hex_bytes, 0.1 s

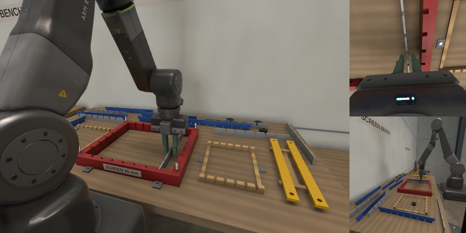R -21 304 483, 0 100 0, 95 0 -30, 20. Base. Camera 345, -1 36 93, 100 2 0

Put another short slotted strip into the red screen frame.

82A82473F7FF803855D1F800800800
